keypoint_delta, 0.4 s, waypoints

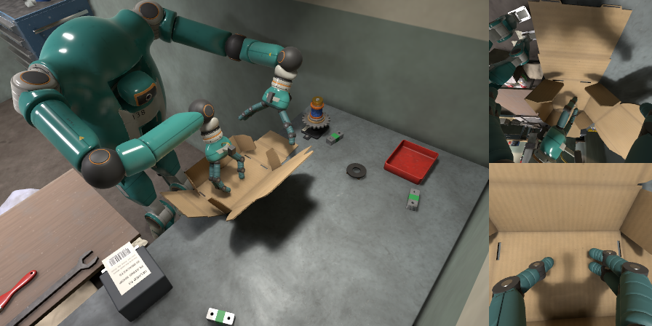R -111 741 628, 28 89 -35, -68 -8 -73, 52, tips 0 -34 145, 12 35 146, -12 35 147. L -4 678 766, -38 83 -41, 73 0 -68, 126, tips 0 101 126, 12 -102 129, -12 -102 129. Base. Camera 1614, -7 72 69, 99 10 0

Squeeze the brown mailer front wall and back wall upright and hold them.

R503516501504505509479495483t500482501i500500500m500500500 L494568486473473475475472477t500501499i500500500m500500500 B500500500
